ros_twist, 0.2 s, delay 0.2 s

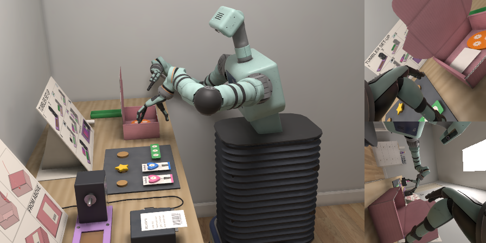R 487 -247 147, 50 62 -60, -20 76 62, 81, tips 13 -10 103, 18 89 104, 3 90 105. L 499 140 110, 1 -1 -100, -100 7 -1, 81, tips 13 15 100, 17 -92 103, 3 -95 103. Base. Camera 563 1688 690, -11 -93 -36, -99 12 -3

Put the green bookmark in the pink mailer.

right_twist: {linear: {x: 0.000, y: 0.002, z: 0.000}, angular: {x: 0.00, y: 0.00, z: 0.00}}
right_gripper: {position: 0.081}
right_thumb: {thumb_x: 0.000, thumb_y: 0.000, thumb_z: 0.000}
right_index: {index_x: 0.000, index_y: 0.000, index_z: 0.000}
right_middle: {middle_x: 0.000, middle_y: 0.000, middle_z: 0.000}
left_twist: {linear: {x: 0.003, y: 0.142, z: -0.059}, angular: {x: 0.02, y: 0.00, z: 0.12}}
left_gripper: {position: 0.081}
left_thumb: {thumb_x: 0.000, thumb_y: 0.000, thumb_z: 0.000}
left_index: {index_x: 0.000, index_y: 0.000, index_z: 0.000}
left_middle: {middle_x: 0.000, middle_y: 0.000, middle_z: 0.000}
cmd_vel: {linear: {x: 0.000, y: 0.000}, angular: {z: 0.00}}
